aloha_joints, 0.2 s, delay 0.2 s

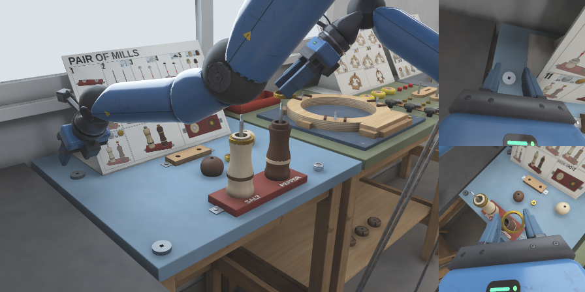R joints -21 -14 134 20 -80 155, 408 -8 205, 46 54 -71, 76 -65 0, 47. L joints 14 29 50 17 -36 155, 735 342 42, 71 0 -71, 0 -100 0, 45. Torso joints 745. Base. Camera -141 687 422, 68 -63 -38, -67 -74 0
[0.249, 0.508, 0.868, 0.304, -0.629, 2.710, 0.48, -0.371, -0.239, 2.338, 0.346, -1.393, 2.711, 0.50, 0.745, 0.000, 0.000, 0.000]

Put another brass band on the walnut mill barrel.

[0.249, 0.508, 0.868, 0.304, -0.629, 2.710, 0.48, -0.496, -0.241, 2.342, 0.268, -1.361, 2.816, 0.40, 0.745, 0.000, 0.000, 0.000]
